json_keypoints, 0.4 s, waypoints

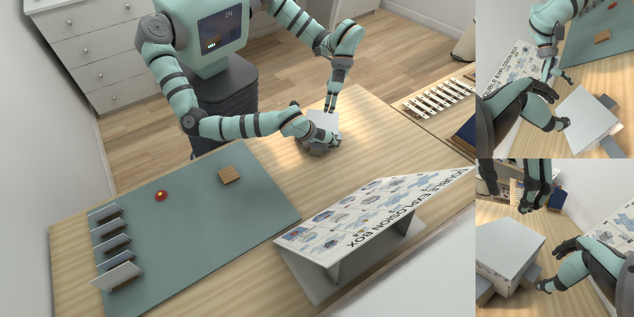R 585 20 99, -20 33 -92, 81 59 3, 55, tips 12 6 105, 18 73 105, 3 74 105. L 531 103 179, 0 0 -100, -59 80 0, 39, tips 13 -14 104, 18 -65 105, 3 -66 105. Base. Camera 850 -494 740, -49 34 -80, 63 77 -7
{"right": {"points": [609.2, -19.3, 210.1, 554.8, -2.3, 98.0, 615.7, 41.9, 100.4], "thumb": [12.3, 5.5, 104.6], "index": [17.8, 73.1, 105.2], "middle": [3.4, 73.7, 105.5]}, "left": {"points": [530.9, 102.8, 298.9, 513.2, 126.5, 178.9, 548.5, 78.8, 179.0], "thumb": [12.8, -13.7, 104.0], "index": [18.1, -65.2, 105.3], "middle": [3.5, -66.1, 105.2]}, "base": [0.0, 0.0, 0.000]}

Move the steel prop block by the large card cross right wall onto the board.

{"right": {"points": [595.0, 2.9, 142.2, 540.1, 19.2, 30.2, 600.7, 64.1, 32.4], "thumb": [12.4, 5.7, 104.6], "index": [17.7, 73.3, 105.2], "middle": [3.4, 73.3, 105.5]}, "left": {"points": [530.7, 102.9, 298.9, 513.1, 126.6, 178.9, 548.3, 78.9, 179.0], "thumb": [12.6, -13.5, 104.0], "index": [18.1, -65.0, 105.3], "middle": [3.5, -65.8, 105.1]}}
